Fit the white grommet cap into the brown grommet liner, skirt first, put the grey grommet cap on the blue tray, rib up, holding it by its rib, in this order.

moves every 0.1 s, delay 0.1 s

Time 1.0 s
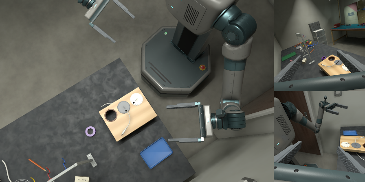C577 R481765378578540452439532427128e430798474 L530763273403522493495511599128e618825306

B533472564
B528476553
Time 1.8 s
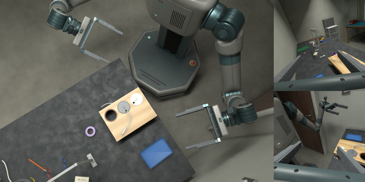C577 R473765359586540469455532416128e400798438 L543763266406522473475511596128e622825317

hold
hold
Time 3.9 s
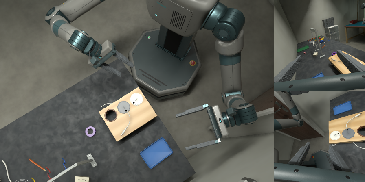C577 R485780336565572476425555463068e399783404 L542764265406522473475511596128e622825317

R510514476504522513500
R510513476504523513500
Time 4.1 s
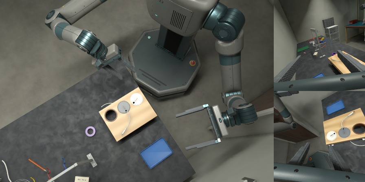C577 R487783332556577471417550474068e400781399 L542764266406522473475511596128e622825317

R510513477503523513500
R510513477503523513500
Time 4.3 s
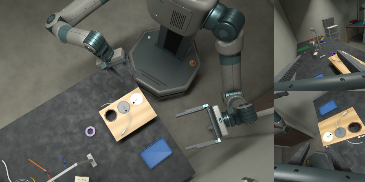C577 R488785328547582467412545486068e402779393 L542764266406522473475511596128e622825317

R509513478503522513500e521480455
R509513478503522513500e519467455
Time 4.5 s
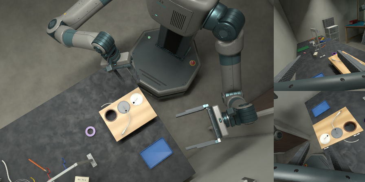C577 R490788324536586463408538498068e405777385 L542764265406522473475511596128e622825317

R508513479503522513497e517456457
R507515481504522513500e518449458
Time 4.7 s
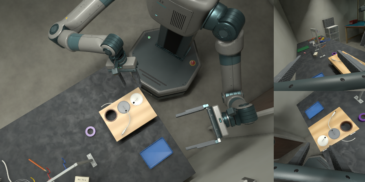C577 R492790320525589461406531511068e409773378 L542764265406522473475511596128e622825317

R506517483504522513500e521448459
R504520486504523513500e524449461
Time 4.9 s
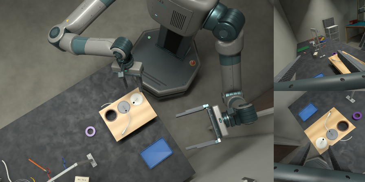C577 R493793317513591460406524523065e412765371 L543764265406522473475511596128e622825317

R503522488503522513496e530452462
R502521490503521512500e530458466
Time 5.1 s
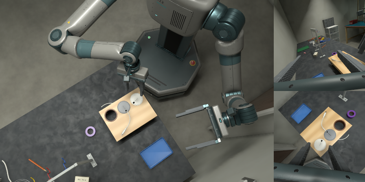C577 R494796314502592462408516535065e415757364 L543764265406522473475511596128e622825317

R502520491503519511500e532466469
R501516494503515509500e526472476
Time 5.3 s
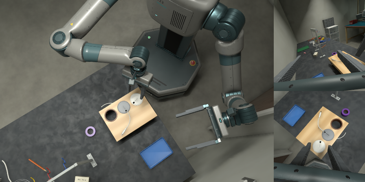C577 R495800312490593464412509546061e420749358 L543764265406522473475511596128e622825317

R500511496502511507500e520481483
Re511488491
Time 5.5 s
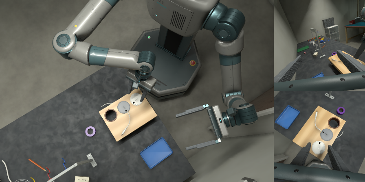C577 R495803311482593467416503555061e425744354 L543764265406522473475511596128e622825317

hold
hold
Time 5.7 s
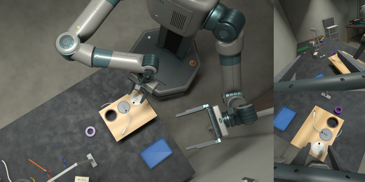C577 R495804310477592468419500559061e428742352 L543764265406522473475511596128e622825317

hold
hold
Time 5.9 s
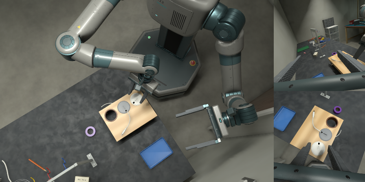C577 R495804310477592469419500559061e428741352 L542764266406522473475511596128e622825317

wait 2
R500499502
hold
R500499502
hold
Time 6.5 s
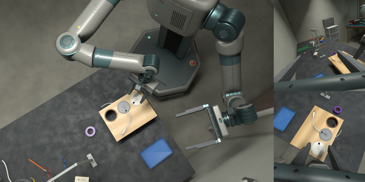C577 R495804310477592469419500559061e428741352 L543764265406522473475511596128e622825317

hold
R500505502500500500489e500499500
R500512501500500500463e500501500
R500523501e500508500
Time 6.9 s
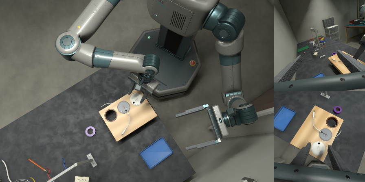C577 R495805310477592469419500559053e428741352 L543764265406522473475511596128e622825317

R500532500499501500494e500516500
R499534500e499521501
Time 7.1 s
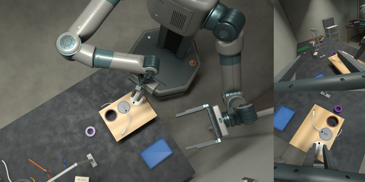C577 R495808310477592469419500559024e429741351 L543764265406522473475511596128e622824318

R499530500
R500520501
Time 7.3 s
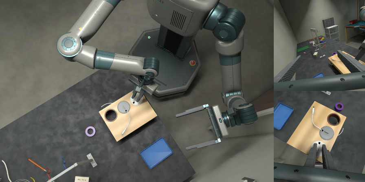C577 R495814310477592468420500560018e429745351 L543764265406522473475511596128e622825317

R500512502
R500506502
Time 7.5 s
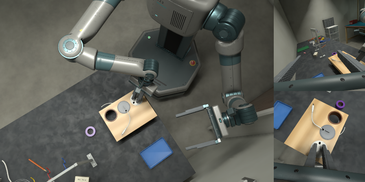C577 R495818310476592468420500560018e429747352 L542764265406522473475511596128e622825317

hold
hold
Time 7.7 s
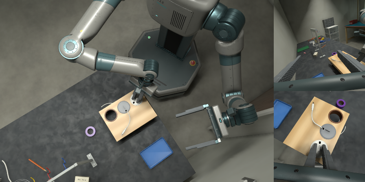C577 R495819310476592468420500560018e429748352 L543764265406522473475511596128e622825317

R500499501500500499482
hold
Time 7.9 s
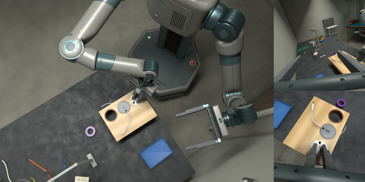C577 R495819310476592468420500560018e429749352 L543764265406522473475511596128e622825317

hold
R500499501500500500500
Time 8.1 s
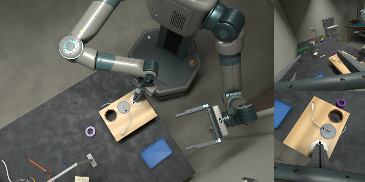C577 R495819310477592468420501560002e429749352 L543764265406522473475511596128e622825317

hold
R500497501
R499494501
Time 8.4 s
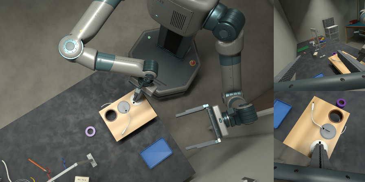C577 R495819310477592469420500560002e429749352 L543764265406522473475511596128e622825317

R497487500
R493481498500499500500
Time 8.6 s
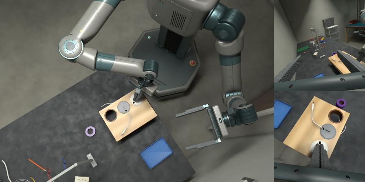C577 R495819310477592469420500560002e429748352 L543764265406522473475511596128e622825317

R487478493500496500500
R480478489500493500500
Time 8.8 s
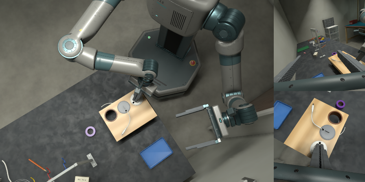C577 R494816309477592468420500560002e428747352 L543764265406522473475511596128e622825317

R472483483500487500500
R466489479500483500500
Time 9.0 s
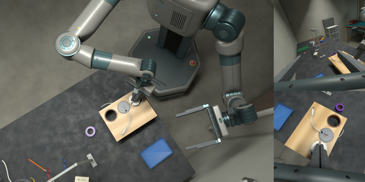C577 R492813308478592468418500557002e426744354 L543764265406521473475511596128e622825317

R462495477500479500500
R461497475499477500500e467495532
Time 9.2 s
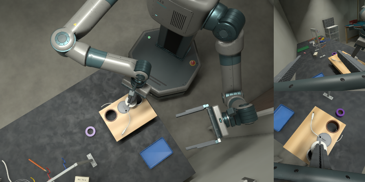C577 R487811304481592467413500550002e421742357 L543764265406522473475511596128e622825317

R461498475499476500500e467493533
R461498475499476500500
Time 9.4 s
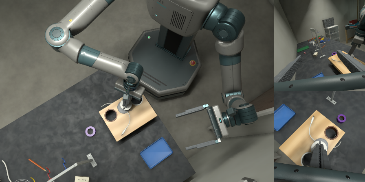C577 R481811300485592465408500539002e415741362 L542764265406522473475511596128e622825317

R464501478499478500500
R467505480499481500500
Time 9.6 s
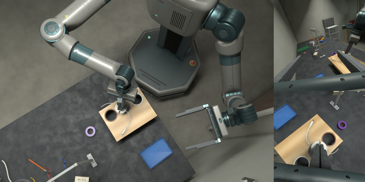C577 R475810296490592463403500526002e411740367 L542764265406522473475511596128e622825317

R473510484499486500500
R479514488499491500500
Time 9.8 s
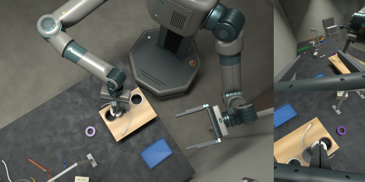C577 R469811292494592462401500515002e407740371 L543764265406522473475511596128e622825317

R487514493
R492511496
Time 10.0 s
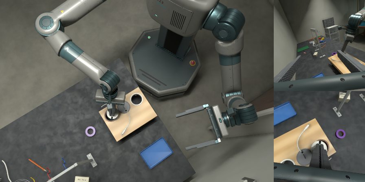C577 R465813290497592461400500508002e406742373 L542764265406522473475511596128e622825317

R495506499
hold
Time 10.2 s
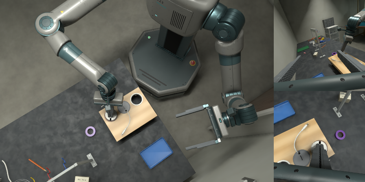C577 R464816289497592461400500507002e405743374 L542764265406522473475511596128e622825317

hold
hold
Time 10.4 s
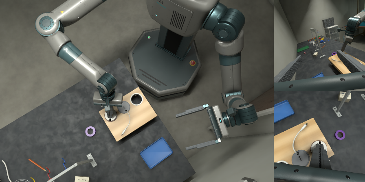C577 R463816288497592461400500507002e405744374 L543764265406522473475511596128e622825317

R501500501500499500500
R501502501500498500500
R501503501501496500500
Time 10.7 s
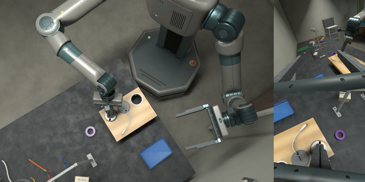C577 R463816288497592461400500507002e405744374 L543764265406522473475511596128e622825317

R500504501500494500500
R500504501500492500500
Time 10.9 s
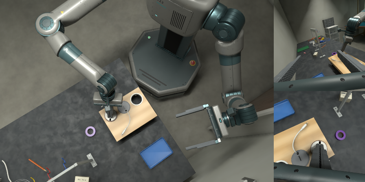C577 R463817288498592461400500505002e405744374 L543764265406522473475511596128e622825317

R500505501500491500500
R500505501500491500500
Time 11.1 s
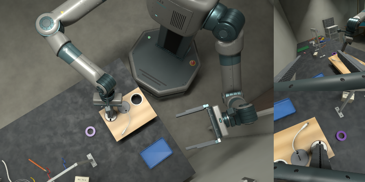C577 R463818288500592461400500501002e405745375 L543764265406522473475511596128e622825317

R500504501500491500500
R500503502500492500500
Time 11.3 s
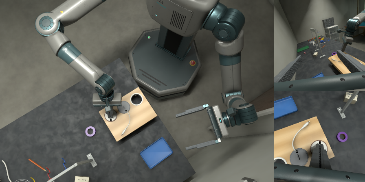C577 R463819288502592461400500496002e404745375 L543764265406522473475511596128e622825317

R500502502500493500500
hold
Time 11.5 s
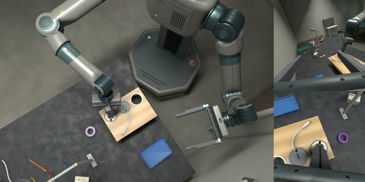C577 R463819288503592461400500491002e404746376 L543764265406522473475511596128e622825317

hold
hold
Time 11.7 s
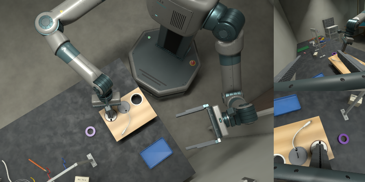C577 R463819288505592461401500488002e403746377 L543764266406522473475511596128e622825317

hold
R500502502501500500516
hold
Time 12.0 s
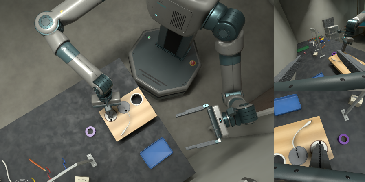C577 R463819288505592461401500487002e403746377 L543764266406522473475511596128e622825317

hold
R500501501500500500500
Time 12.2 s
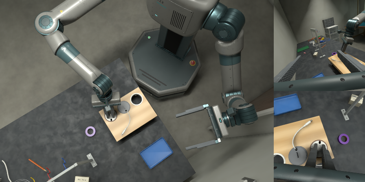C577 R463820288505592461401500487018e403746377 L543764265406522473475511596128e622825317

R500500501
R500498501
R501493502500499500506
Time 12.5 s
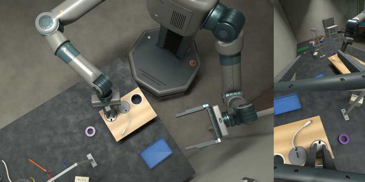C577 R463820288505592461401500487018e403746377 L543764266406522473475511596128e622825317

R504484504500497500500e498489502
R509475506499494499517e498484502 Le499500500
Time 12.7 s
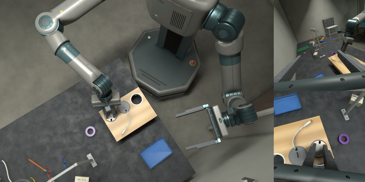C577 R464819288505592462401500487024e403746377 L542764265406522473475511596128e622825317

R515469510499489499500
R521469514498484499509
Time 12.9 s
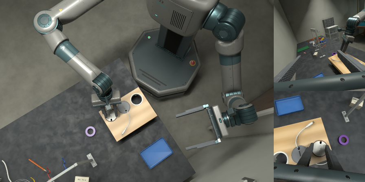C577 R465815289507592461401500483041e403743377 L543764265406522473475511596128e622824318

R526474517498480499500
R529482519498478499507
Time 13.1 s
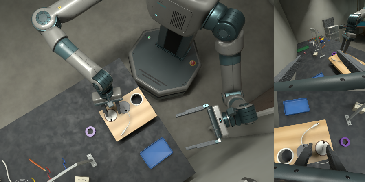C577 R468810291511592461403500474050e402740378 L543764265406521473475511596128e622825317

R529491520498478499500
R527496518498480499503
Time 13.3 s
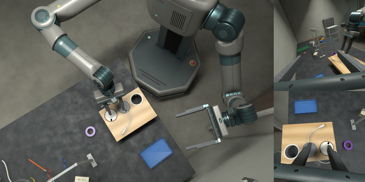C577 R473807294516591462407500463057e402739379 L543764265406522473475511596128e622825317

R522499515498484499500
R516500511499488499500
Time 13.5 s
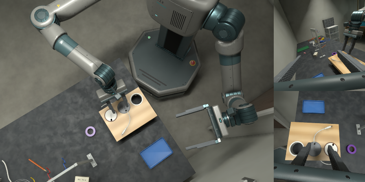C577 R477807297520591463412500453060e401739379 L543764265406522473475511596128e622825317

R509500507
hold
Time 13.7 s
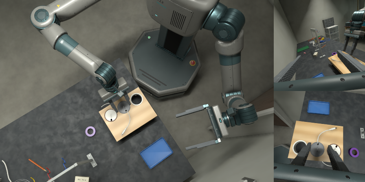C577 R480807299523590463415500447060e401740380 L543764265406522473475511596128e622825317

R501499503500499500500
hold
